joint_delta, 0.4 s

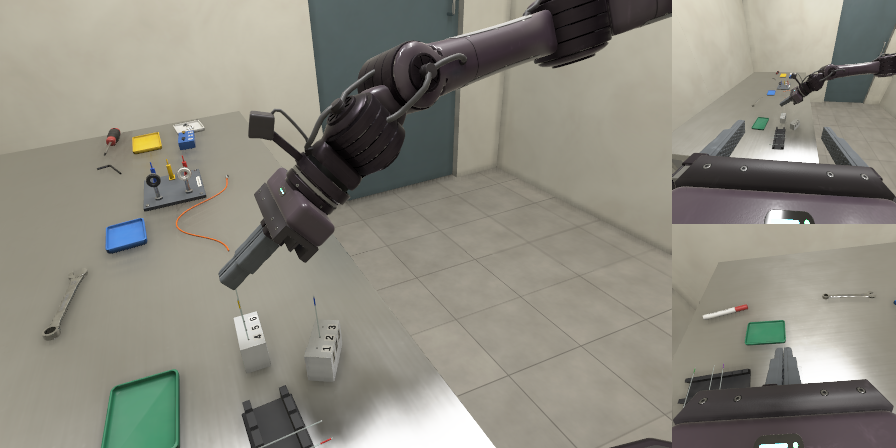R joints 73 -4 -81 52 -31 -25 -97, 694 198 120, 62 48 -62, 61 -79 1, 0. L joints 92 129 -86 106 -38 63 -125, 356 494 322, 71 -66 -24, -69 -71 -11, 110. Torso joints 690. Camera 430 529 397, 33 -81 -49, -94 -33 -9

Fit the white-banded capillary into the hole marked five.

R498498498497504501499501
